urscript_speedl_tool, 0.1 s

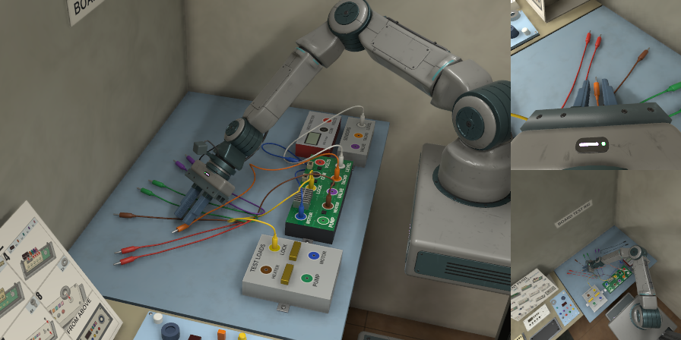R -147 970 1164, -59 64 -49, -64 0 77, 22. Base. Camera 1008, 1 58 81, 100 -1 0

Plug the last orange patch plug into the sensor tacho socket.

speedl(in_tool([-0.051, -0.002, 0.036, 0.00, 0.00, 0.00]), a=5)
rq_move(203)
set_base([0.000, 0.000, 0.00])
